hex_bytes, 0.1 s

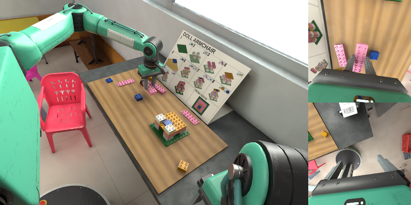R 137 374 72, 0 100 0, 39 0 -92, 110. L 22 567 713, 1 100 0, -88 1 -47, 31. Base. Camera 642, 5 69 72, 100 -8 0

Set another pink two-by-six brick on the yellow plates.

8008008008008008000008FB7F37B28087F57E9FFF800800800
